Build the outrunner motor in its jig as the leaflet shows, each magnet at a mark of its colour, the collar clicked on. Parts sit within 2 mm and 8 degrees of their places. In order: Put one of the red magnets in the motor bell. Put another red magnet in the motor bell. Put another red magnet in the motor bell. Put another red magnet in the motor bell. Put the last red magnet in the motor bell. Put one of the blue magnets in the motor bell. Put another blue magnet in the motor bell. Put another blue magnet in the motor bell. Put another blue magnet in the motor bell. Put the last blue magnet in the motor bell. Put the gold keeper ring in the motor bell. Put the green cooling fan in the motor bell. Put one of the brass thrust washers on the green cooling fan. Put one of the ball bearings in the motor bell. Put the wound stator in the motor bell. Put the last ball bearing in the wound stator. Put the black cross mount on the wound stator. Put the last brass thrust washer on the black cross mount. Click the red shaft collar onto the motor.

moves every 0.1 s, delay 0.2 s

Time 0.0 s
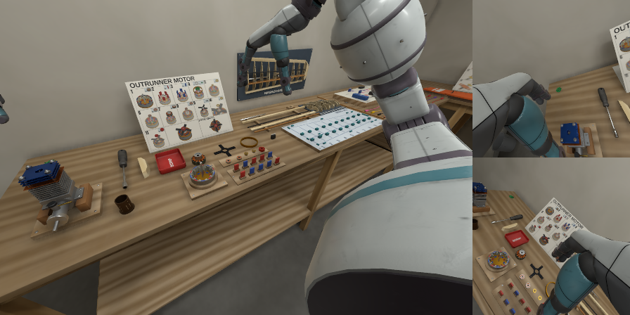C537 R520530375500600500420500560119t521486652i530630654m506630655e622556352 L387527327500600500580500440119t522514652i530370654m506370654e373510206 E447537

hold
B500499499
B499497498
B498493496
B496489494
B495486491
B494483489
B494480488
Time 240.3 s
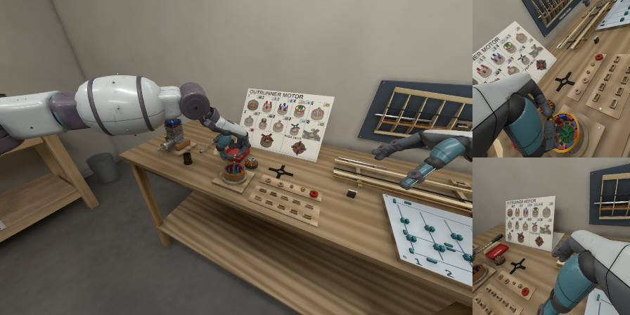C533 R606564342435574515523500597119t521486652i530630654m506630655e654511196 L500585382502600501415503447001t524458633i527428635m509445581e369532327 E529532

hold
L501501500498500501500
L501503499496500502500
L501506500
L500507500
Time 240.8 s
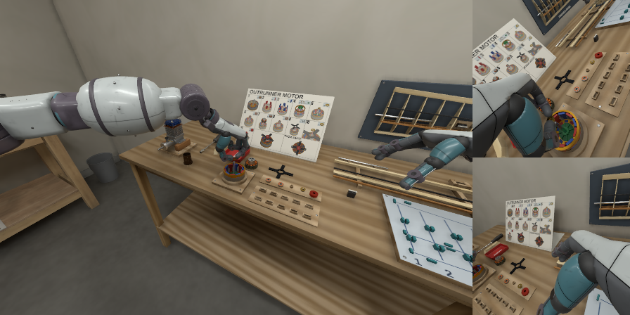C533 R606564342435574515523500597119t521486652i530630654m506630655e654511196 L499586382501600499415500447001t524458633i527428635m509445581e370532328 E529532

L500506500
L500505500
L500504500
L500503500
L500502500
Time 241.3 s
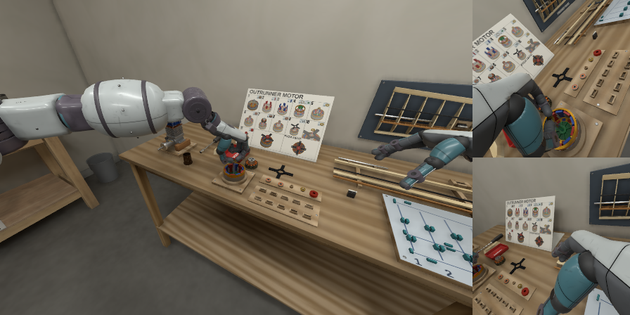C533 R606564342435574515523500597119t521486652i530630654m506630655e654511196 L499589382500600498415499447001t524458633i527428635m509445581e371533328 E529532

hold
hold
hold
L500503500
L500507500
L500511500
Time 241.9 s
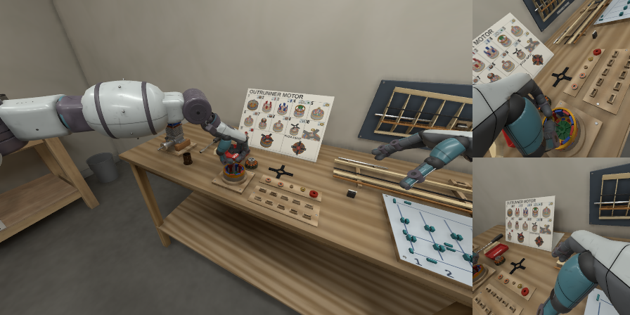C533 R606564342435574515523500597119t521486652i530630654m506630655e654511196 L499590382500600498415499447001t524458633i527428635m509445581e370533328 E529532

L500512500
L500510499
L500508499
L500505500
hold
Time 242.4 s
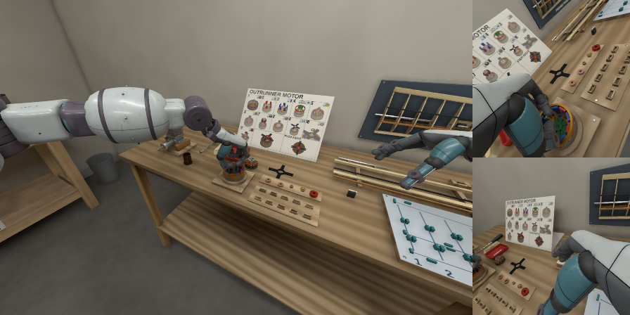C533 R606564342435574515523500597119t521486652i530630654m506630655e654511196 L499595382500600498415499447001t524458633i527428635m509445581e370535329 E529532

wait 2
Lt500498500i500502500
Lt500500499i500501500
Lt500501500i500499500
hold
Lt500502500i500498499
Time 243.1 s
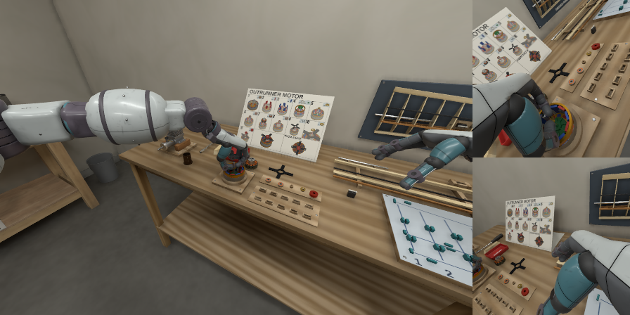C533 R606564342435574515523500597119t521486652i530630654m506630655e654511196 L499596382500600498415499447001t524458633i527428635m509445581e370535329 E529532

Lt500503500i499496500m500500502
Lt500505500i499494500m500501506
Lt500503501m500500508
Lm500500507
Lm500500505
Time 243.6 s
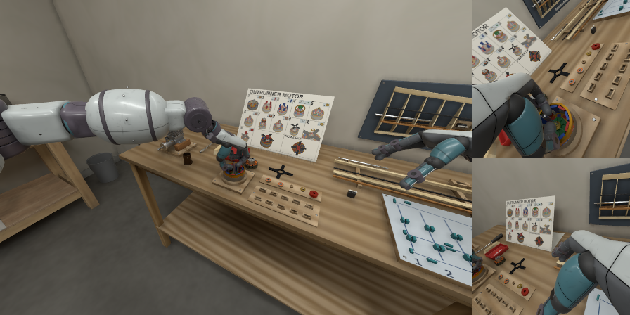C533 R606564342435574515523500597119t521486652i530630654m506630655e654511196 L499596382500600498415499447006t524461633i526424635m509446584e370535329 E529532

Lm500500504
hold
hold
L500489500t501501500i500498501
L501477500t500505499i499495500
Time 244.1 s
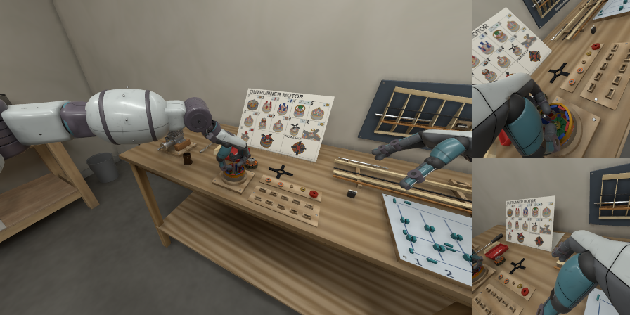C533 R606564342435574515523500597119t521486652i530630654m506630655e654511196 L499596382500600498415499447009t524463634i526421635m509446592e370535329 E529532

Re500500500 L508466499e505487503
L518463498e512483508
L533474496501500500500t500501500i500499500
L547491495502500499500
L553502494502500499500e539492524
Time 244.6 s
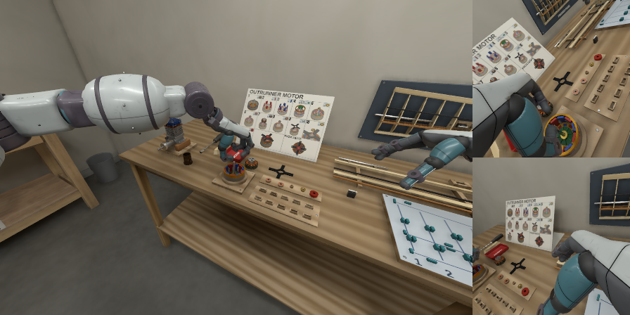C533 R606564342435574515523500597119t521486652i530630654m506630655e654511196 L503583382501600498415499447016t524468633i525416635m509446593e373530330 E529532

L551506494502500499500e539492522
L542517495e533498518
L531530496
L516538498501499499500
L505541499
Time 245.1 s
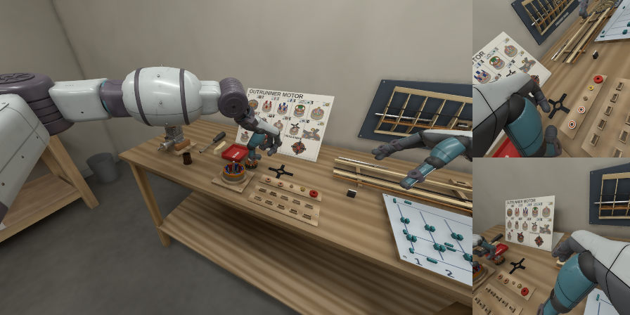C533 R606564342435574515523500597119t521486652i530630654m506630655e654511196 L528584379501600501415501447016t524468633i526416635m509446593e392526342 E529532

L500534500e502513502
L499524499e501508501
L500511499e499504500
L500504500e500502500
Le501498500
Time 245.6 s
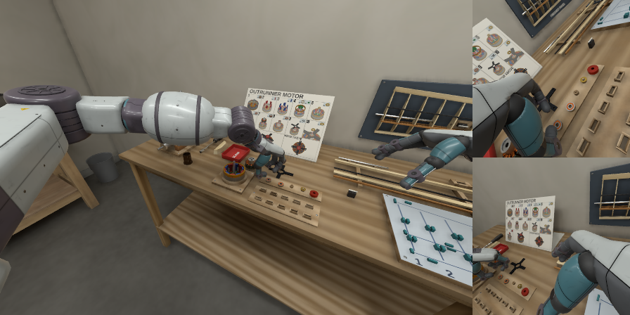C533 R606564342435574515523500597119t521486652i530630654m506630655e654511196 L533602378502600501416502446016t524468633i526416635m509446593e397532344 E529532

hold
hold
L499506499
L499511499
L500513499
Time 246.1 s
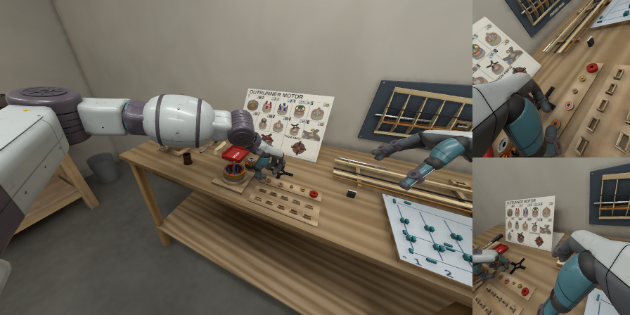C533 R606564342435574515523500597119t521486652i530630654m506630655e654511196 L533603379502600501416503446016t524468633i526416635m509446593e397533345 E529532

L500510500
L500505500
hold
hold
L500500500t500499500i500501500
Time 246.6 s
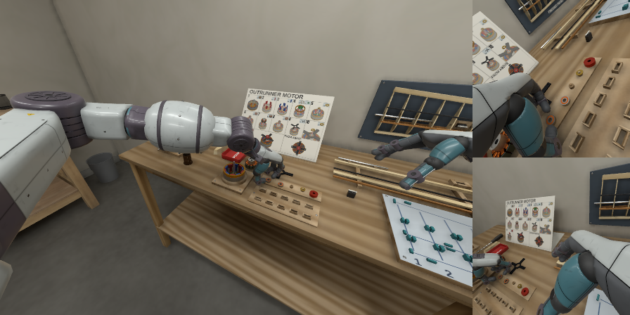C533 R606564342435574515523500597119t521486652i530630654m506630655e654511196 L533608378502600501416502446016t524468633i526416635m509446593e397536345 E529532

Lt500496500i500505500
hold
Lt500496500i500505500
Li500505500
Li500505500
Lt500498500i500505500
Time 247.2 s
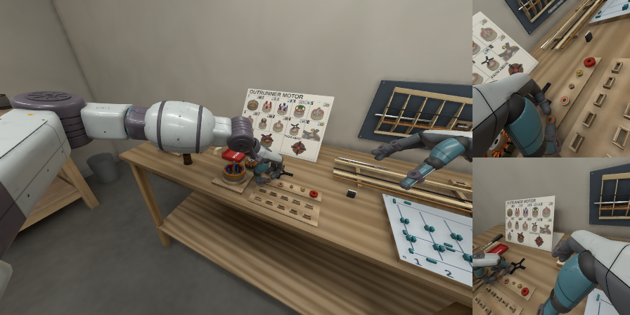C533 R606564342435574515523500597119t521486652i530630654m506630655e654511196 L533608378502600501416503446010t524464633i526421635m509446593e397536345 E529532

Lt500498500i500505500
Lt500497500i500505500
Lt500499499i500502499m500500499
Lt501498499i501502498m500500497
Lt501495498i501505497m500501496
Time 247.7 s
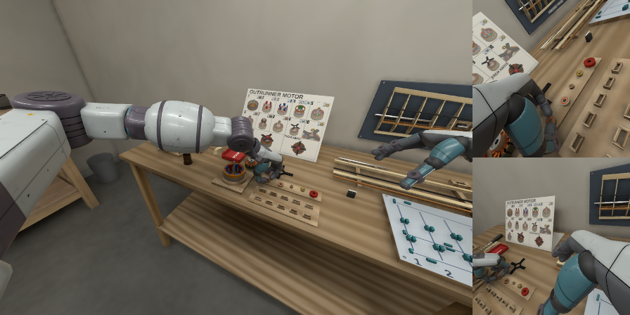C533 R606564342435574515523500597119t521486652i530630654m506630655e654511196 L533608378502600501416503446006t524462634i527426636m509446593e397536345 E529532

L500500500m500500496
Lt501494498i501506498m500500496
L500499500t500495498i501505498m500500496
L500498500m500500496
L500496500m500500496
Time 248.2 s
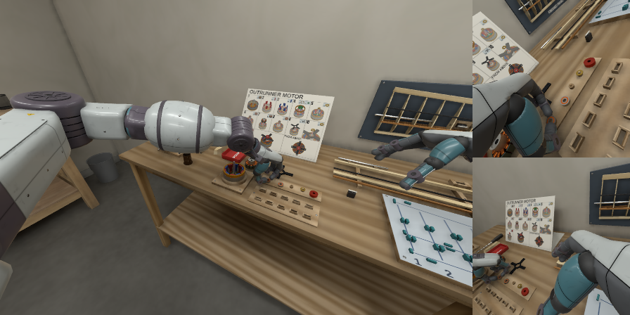C533 R606564342435574515523500597119t521486652i530630654m506630655e654511196 L533608378502600501416502446006t524462633i527427636m509446587e397536345 E529532

L500490500m500500496
L500482500
L500470500500501500500m500499497
L499462501e496483497
L491458502e492481495
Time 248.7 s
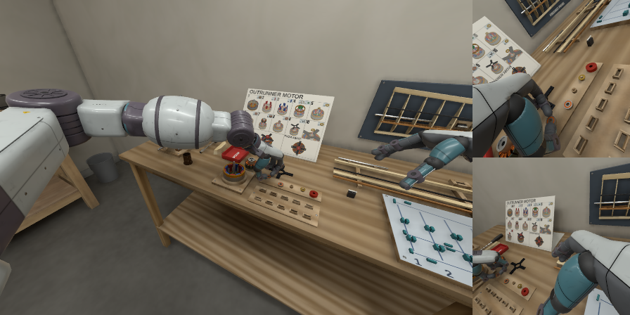C533 R606564342435574515523500597119t521486652i530630654m506630655e654511196 L532602378502600501416503446006t524462633i527427636m509446582e397534344 E529532

L481460503e483486490
L469472504e474496486
L460484505t501494498i501506497m500500499e465501481
L454494506t501493498i501507497e464506479
L454498506t501494498i501506497e465508478
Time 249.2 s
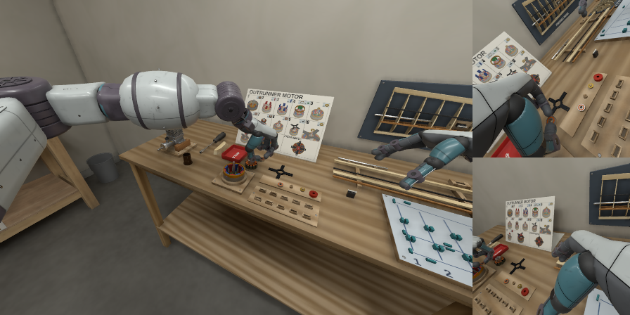C533 R606564342435574516523500597119t521486652i530630654m506630655e654511196 L522584380502600502415503447006t524462633i527427636m509445580e389528340 E529532

L459500505499501500500t501493498i501507497e469508479
L466502504i501506497m500499499e475507482
L478507503t500495498i501505498e485506489
L489510502e493502494
L496508501m500500501e497501498
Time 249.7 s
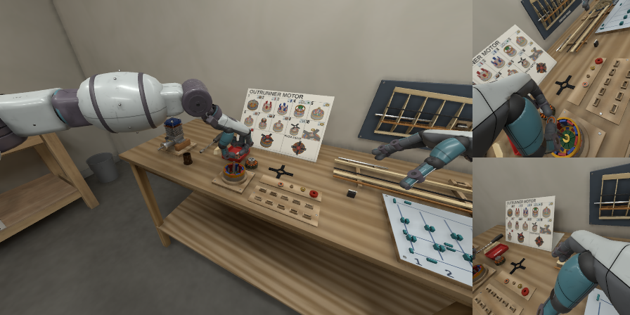C533 R606564342435574515523500597119t521486652i530630654m506630655e654511196 L501583382503600501415503448005t525461634i527427636m509444579e371531329 E529532

hold
hold
hold
L501501502498500502500
L501503504496500503500
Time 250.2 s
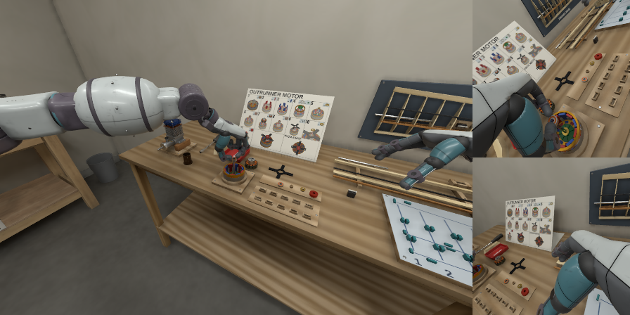C533 R606564342435574515523500597119t521486652i530630654m506630655e654511196 L499585382503600501415503448005t524461634i527427636m509444579e369532327 E529532

L501504503
L500504501
L499503500
L499503499
L500504500
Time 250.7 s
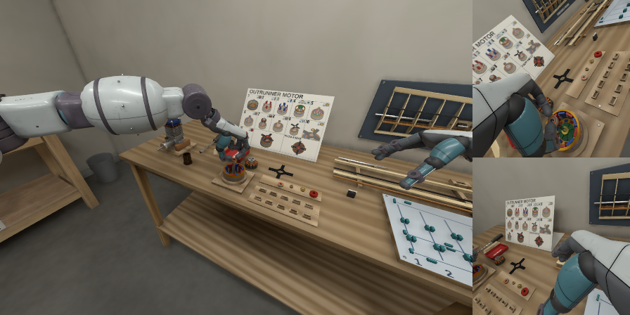C533 R606564342435574515523500597119t521486652i530630654m506630655e654511196 L499587383500600497415498448005t524461634i527427636m509444579e371532329 E529532

L501504500
L500503500
hold
hold
hold
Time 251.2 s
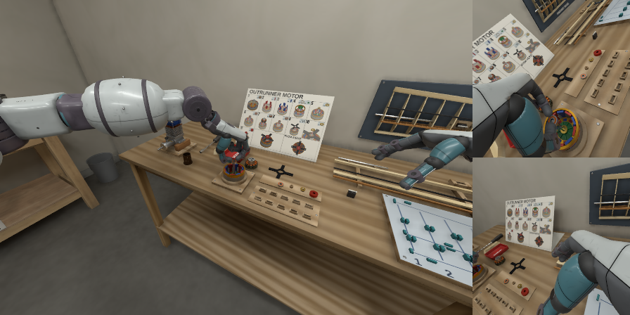C533 R606564342435574515523500597119t521486652i530630654m506630655e654511196 L499589383500600497415499448005t524461634i527427636m509444579e371532329 E529532

L500503500
L500505500
L500508500
L500511500
L500512500
L500511500
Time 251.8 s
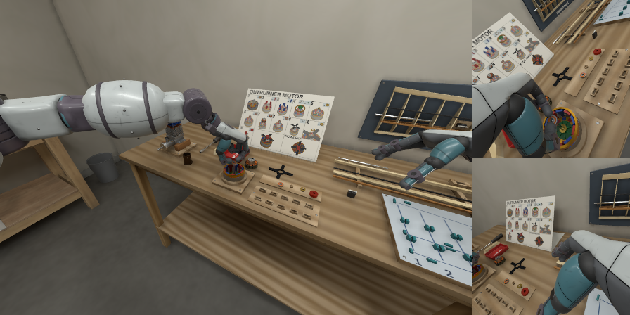C533 R606564342435574515523500597119t521486652i530630654m506630655e654511196 L499591383500600497415499447005t524461634i527427636m509444579e371533329 E529532

L500509500
L500507499
L500504499
hold
L500500500
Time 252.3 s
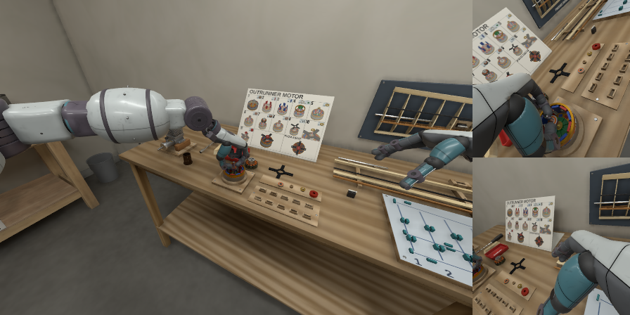C533 R606564342435574515523500597119t521486652i530630654m506630655e654511196 L499596383500600497415499447005t524461634i527427636m509444579e371535329 E529532

hold
Lt501497499i501503499
Lt500499500i500501500
Lt500501500i500499500
hold
Lt500502500i500498500
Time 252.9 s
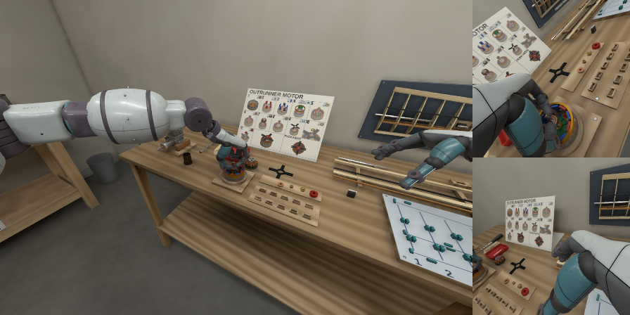C533 R606564342435574515523500597119t521486652i530630654m506630655e654511196 L499596383500600497415499447005t524461634i527427636m509444579e371535329 E529532

Lt500503500i499494500m500501505
Lt500504500i499493500m500500507
Lt500503500i499494499m500500507
Lt500501500m500500507
Lt500499500m500501506
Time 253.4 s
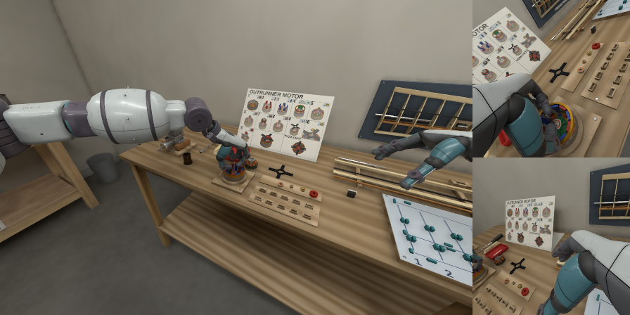C533 R606564342435574515523500597119t521486652i530630654m506630655e654511196 L499596383500600497415499447011t524464633i526422636m509445583e371535329 E529532

Lm500501505
hold
hold
L500489500t500504500i499496500
L501477501t500507500i499493500m500500501
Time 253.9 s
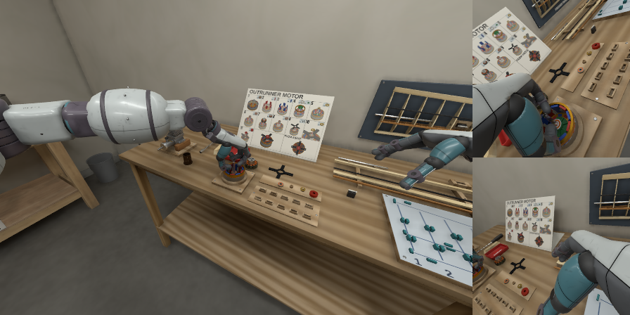C533 R606564342435574515523500597119t521486652i530630654m506630655e654511196 L499596383500600497415499447012t524465633i526419635m509446592e371535329 E529532

Re500500500 L505466506500501500500t500508500i499493500e506487504
L512462513500503500500e514484509
L522474525501508499500e525489517
L530492535502513499500i500499500e535497524
L533507539502515499500e539502525
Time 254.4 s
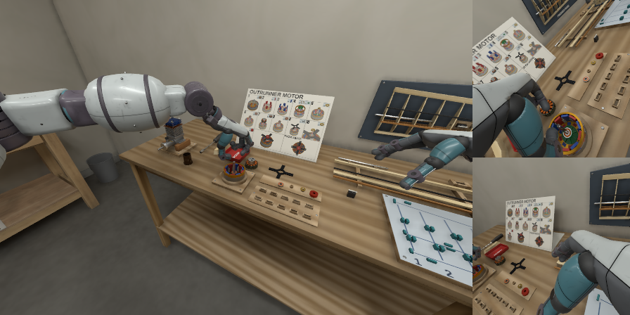C533 R606564342435574515523500597119t521486652i530630654m506630655e654511196 L502583386500600498414499449023t524472633i525412635m509446593e374530331 E529532

L531515537502514498500e537505522
L522526526502508499500
L512533514
L504531505
L500523501
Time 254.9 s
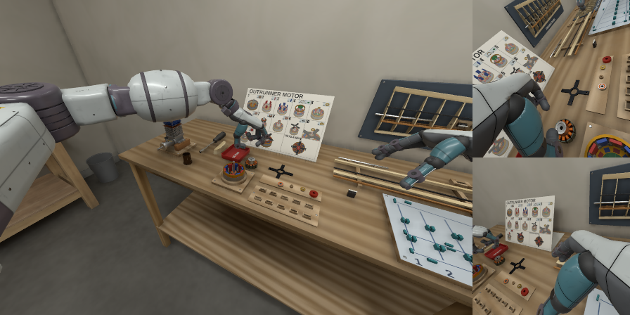C533 R606564342435574515523500597119t521486652i530630654m506630655e654511195 L517586403502600500405502470024t524473633i525411635m509446593e392531342 E529532

L499512500
hold
hold
hold
L500506500
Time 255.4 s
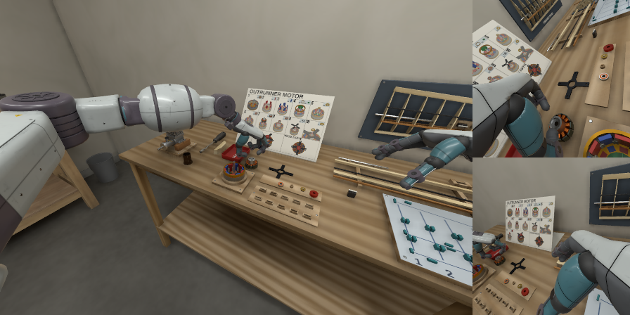C533 R606564342435574515523500597119t521486652i530630654m506630655e654511196 L518596405502600501405502470024t524473633i525411635m509446593e394535343 E529532

L500511500e500501500
L500514500e500502500
L501512500e500503500
L501511500e500504500
L500509500e500503500
